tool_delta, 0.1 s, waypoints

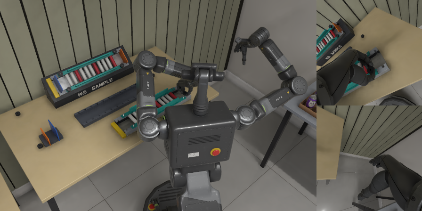R 492 993 1380, 0 100 0, -19 0 98, 96, tips 15 -12 123, 21 106 124, 4 106 125, -13 107 122, -28 104 102. L 193 1182 1274, 0 100 0, 63 0 -78, 19, tips 17 -31 124, 24 -65 126, 7 -64 125, -10 -43 56, -22 -42 51. Base. Camera 1260, 2 71 70, 100 -3 0

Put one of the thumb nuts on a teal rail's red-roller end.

R500500500500500500500t500500500 L496500505499500498486t501482494i499509496m500508497r501501500l501501501 B500500500
